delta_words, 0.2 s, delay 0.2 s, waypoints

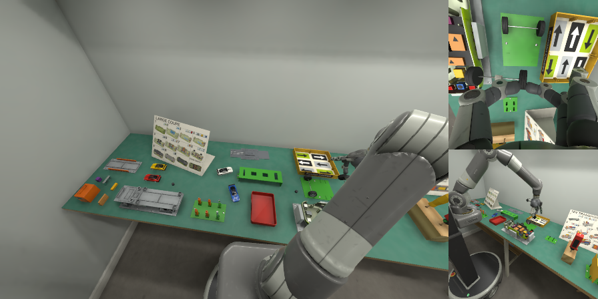R 624 639 447, 2 99 13, 13 -13 98, 8, tips 0 -18 159, 30 103 174, 0 14 159, -30 96 176. Base. Camera 812, 0 71 70, 100 0 0

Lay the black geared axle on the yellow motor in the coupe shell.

R right 4 near 64 tipaway 0 close 8t500507495i500505496m500489494r500500500 B501500501
